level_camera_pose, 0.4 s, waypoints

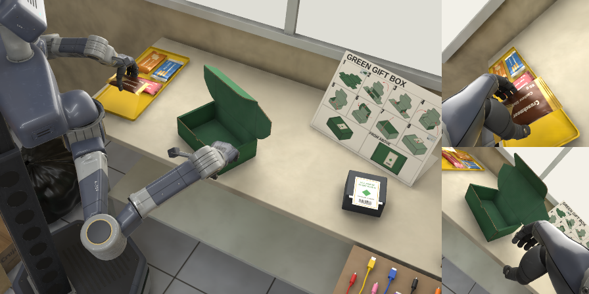R 10 1097 1014, 6 98 20, 31 -21 93, 47, tips 15 16 124, 21 78 125, 4 78 125, -13 78 121, -28 80 109. L -325 1151 1491, 0 100 0, -48 0 -88, 67, tips 16 -4 124, 21 -86 125, 4 -87 125, -12 -87 122, -28 -82 109. Base. Camera 1263, 1 71 71, 100 -2 0
R502774504506598520531479593047t500500500i500500500m500500500r500500500l500500500 L419788623500600500452500412067t500500500i500500500m500500500r500500500l500500500 B500500500

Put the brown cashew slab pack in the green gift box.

R503774503507598519531480593046t500501500m501500500l500499500 L431780608500600500443500418052t501483500i500510500m500505500r500502500
